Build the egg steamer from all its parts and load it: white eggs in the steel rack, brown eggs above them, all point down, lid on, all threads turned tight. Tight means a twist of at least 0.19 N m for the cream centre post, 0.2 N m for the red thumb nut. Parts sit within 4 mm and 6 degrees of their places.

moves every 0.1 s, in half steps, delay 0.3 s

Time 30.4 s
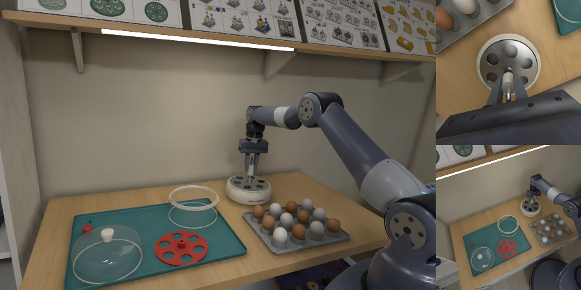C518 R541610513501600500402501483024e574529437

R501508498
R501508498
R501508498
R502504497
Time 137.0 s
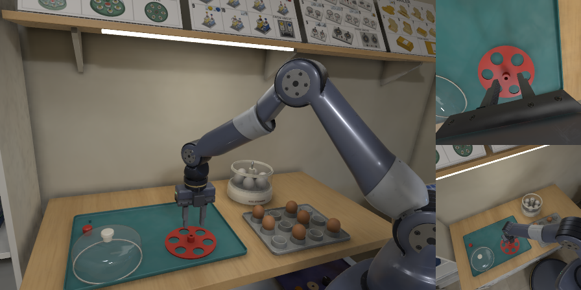C518 R490625429501600500594499535040e546510397

hold
R503512499
R503528499500498500500
R503532499
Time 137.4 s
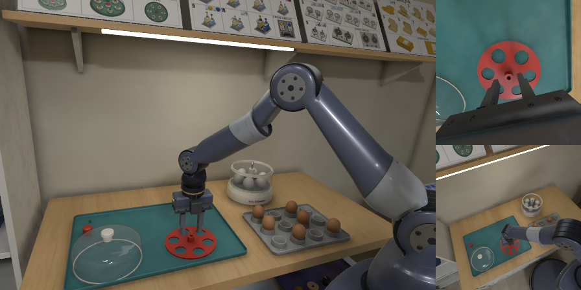C518 R489628427500600500594500535040e544512397

R503524499
R503512499
hold
hold
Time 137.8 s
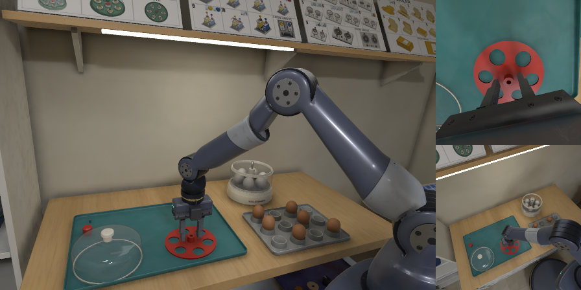C518 R489634427500600500593500536040e543515398

R504498500499500502460
hold
hold
hold
hold
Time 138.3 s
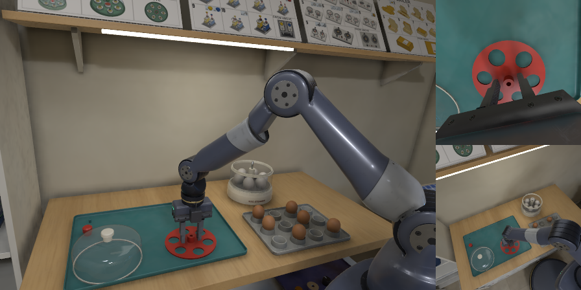C518 R490635427500600500593500536037e542515398

hold
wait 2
R505464503
R508430509
R519412527502498501500
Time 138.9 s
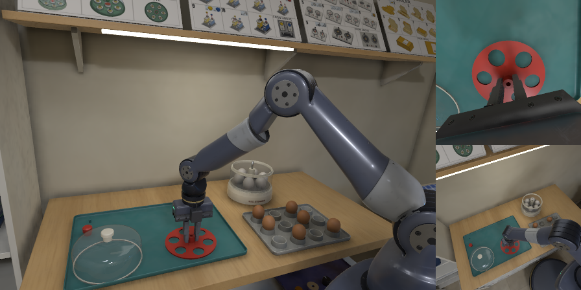C518 R490635427500600500593500536021e542515398

R531414546500496500500
R545422566500496500500
R555434585500494500500
R560450595500494500500
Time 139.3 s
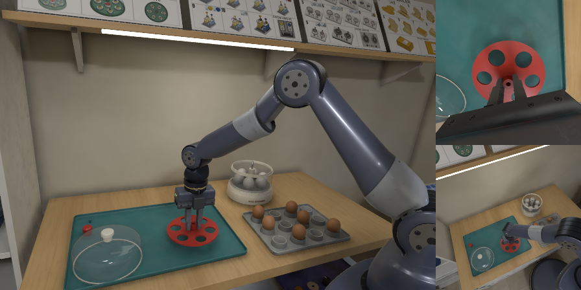C518 R491623430499600500593501537021e548509397

R565460600501492498500
R566464601501492498500
R565468600500494500500
R564468597502494501500
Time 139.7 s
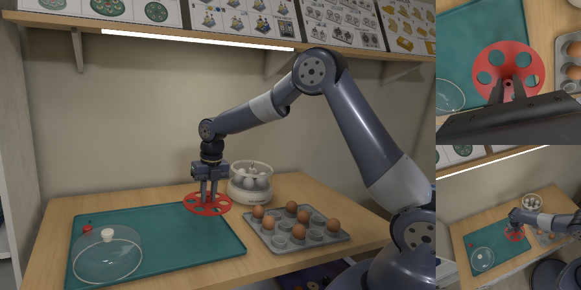C518 R502609447499600499591501540021e558503402

R564468597503492499500
R565466600501492498500
R565468600500494500500
R565468600500494500500
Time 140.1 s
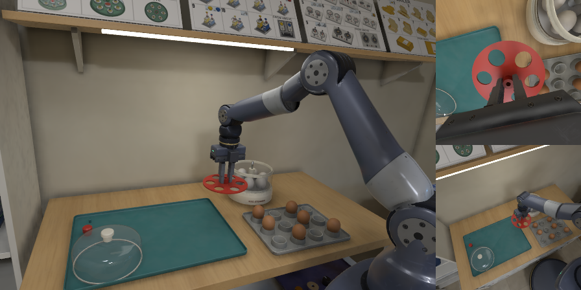C518 R515602469499600500589501545021e565504411

R562470596502492501500
R563476594502494501500
R557486586501494498500
R544504567
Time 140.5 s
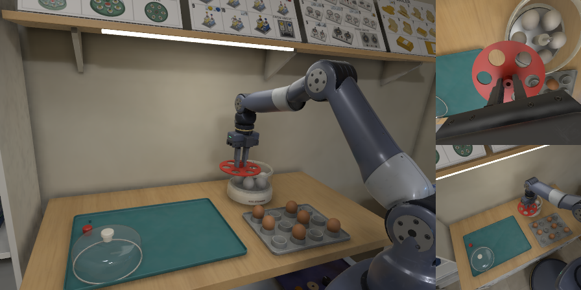C518 R529595491499600499586501550021e571510422

R531520546502496501500
R517516522502498501500
R504504505
hold
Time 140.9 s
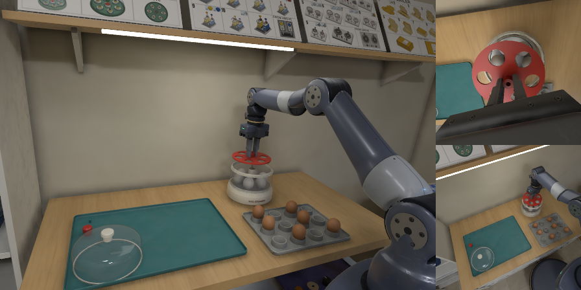C518 R540593509500600499584501554021e575521433

hold
R501498498
hold
hold
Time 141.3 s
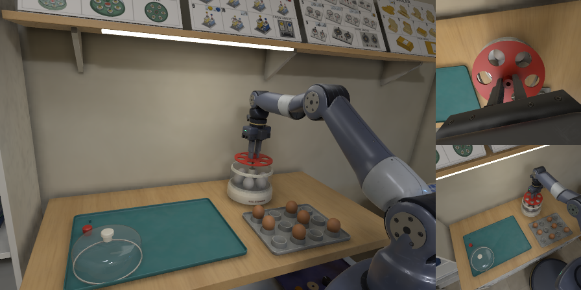C518 R542595512499600500584501555021e576524435

R499498497
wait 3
R501500498
R499502497
R499506497
R501508498
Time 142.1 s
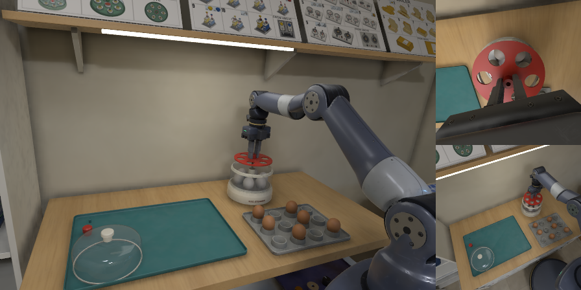C518 R542595512499600500584501555021e576524435

R502510497
R502510497
hold
hold
